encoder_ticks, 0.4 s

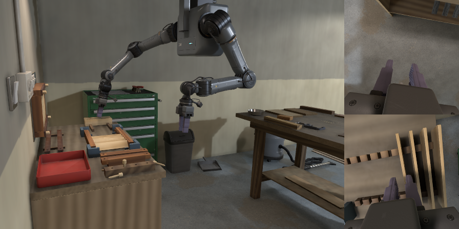R joints 64 53 -108 66 -35 -3 106, 523 -467 81, 24 1 -97, -1 -100 -1, 18. L joints -39 1 6 128 -22 -82 16, 227 260 126, 11 3 -99, -4 -100 -4, 35. Torso joints 631. Base. Camera 819 1388 458, -42 -89 -20, -91 42 2
2778,2651,822,2798,1651,2015,3256,18,1600,2055,2117,3508,1797,1111,2228,35,631,0,0,2048

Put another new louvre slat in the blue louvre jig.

2778,2652,823,2792,1649,2017,3251,18,1600,2056,2116,3508,1798,1111,2228,35,631,0,0,2048
